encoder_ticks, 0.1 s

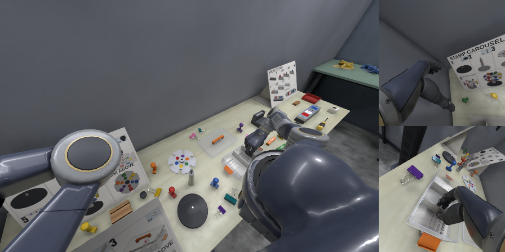R joints 78 73 -101 21 117 -104 -146, 285 -595 34, -1 6 -100, 2 100 6, 5, tips 14 36 124, 24 56 126, 6 56 125, -10 43 56, -22 42 51. L joints -36 99 57 113 -79 -97 -55, 434 317 374, 0 1 -100, -94 -34 0, 96, tips 15 12 123, 21 -106 124, 4 -106 125, -13 -107 122, -28 -104 102. Torso joints 600. Base. Camera 102 -50 667, 60 -42 -68, -57 -82 0
2934,2882,895,2289,3377,864,391,5,14,36,124,24,56,126,6,56,125,-10,43,56,-22,42,51,1640,3172,2693,3329,1144,945,1421,96,15,12,123,21,-106,124,4,-106,125,-13,-107,122,-28,-104,102,600,0,0,2048

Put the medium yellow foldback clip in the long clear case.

2936,2883,895,2292,3378,864,392,16,14,31,124,24,62,125,6,62,125,-10,42,60,-21,40,56,1641,3173,2694,3329,1145,945,1420,96,15,12,123,21,-106,124,4,-106,125,-13,-107,122,-28,-104,102,600,0,0,2048
